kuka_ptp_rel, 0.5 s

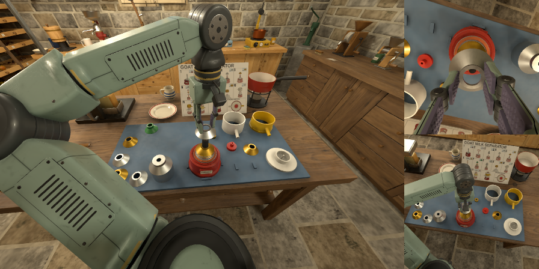R joints -61 117 59 116 52 103 98, 567 -48 246, 0 0 -100, -27 96 0, 33. Torso joints 617. Base. Head -5 45. Camera 237 -7 529, 70 -6 -71, -9 -100 0

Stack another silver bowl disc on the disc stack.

PTP_REL {A1 -0.22, A2 -3.35, A3 4.19, A4 5.57, A5 4.27, A6 -4.15, A7 -1.71}
GRIP(1.1)
